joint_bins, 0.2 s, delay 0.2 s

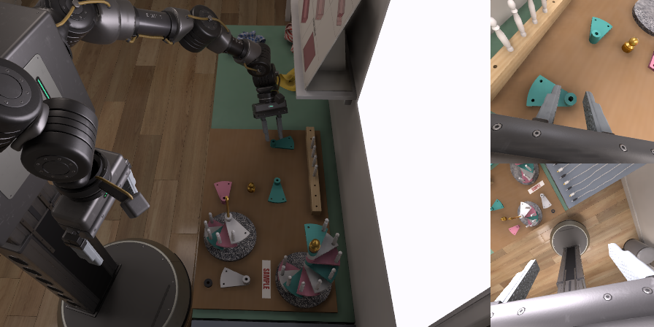R joints 155 14 -125 127 -40 41 -158, 368 -117 575, 0 0 -100, 0 -100 0, 110. L joints 42 52 -82 36 -32 48 23, 485 529 56, 34 -58 -74, -86 -51 0, 36. Torso joints 921. Base. Camera 651 -323 1140, -17 54 -82, 96 29 -1

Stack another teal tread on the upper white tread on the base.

128 128 128 128 128 128 128 255 128 119 120 110 135 139 131 84 128 128 128 128
